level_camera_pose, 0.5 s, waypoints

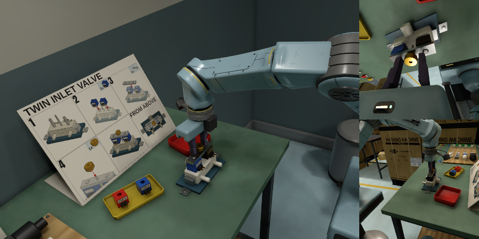R 11 499 660, 0 100 0, 68 0 73, 34. Base. Camera 603, -6 53 84, 99 11 0
R503625415500600500568500573034 B500500500

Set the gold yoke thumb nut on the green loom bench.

R502625414500600500571500571016
